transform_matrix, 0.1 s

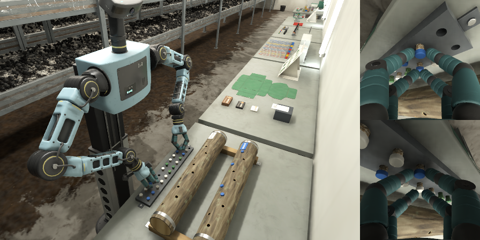R 270 -114 43, 35 36 -86, -71 71 0, 14, tips 18 -16 131, 19 15 131, -19 10 131, -19 -10 131. L 270 174 43, 35 -35 -87, 71 71 0, 14, tips 19 15 132, 19 -15 132, -19 -8 131, -19 7 131. Base. Camera 720 -733 898, -38 74 -55, 88 47 3
right matrix: -0.612 -0.707 0.355 0.270 -0.610 0.707 0.356 -0.114 -0.503 0.002 -0.865 0.043; gripper: 0.014; thumb: 0.018 -0.016 0.131; index: 0.019 0.015 0.131; middle: -0.019 0.010 0.131; ring: -0.019 -0.010 0.131
left matrix: -0.613 0.706 0.355 0.270 0.613 0.708 -0.350 0.174 -0.498 0.003 -0.867 0.043; gripper: 0.014; thumb: 0.019 0.015 0.132; index: 0.019 -0.015 0.132; middle: -0.019 -0.008 0.131; ring: -0.019 0.007 0.131
base: 0.000 0.000 0.000

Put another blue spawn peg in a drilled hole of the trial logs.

right matrix: -0.612 -0.707 0.354 0.270 -0.611 0.707 0.356 -0.114 -0.502 0.002 -0.865 0.043; index: 0.019 0.015 0.130; middle: -0.019 0.006 0.131; ring: -0.019 -0.006 0.131
left matrix: -0.613 0.706 0.355 0.271 0.613 0.708 -0.350 0.174 -0.499 0.003 -0.867 0.043; gripper: 0.000; thumb: 0.019 0.010 0.130; index: 0.019 -0.006 0.129; middle: -0.019 -0.003 0.128; ring: -0.019 0.002 0.128
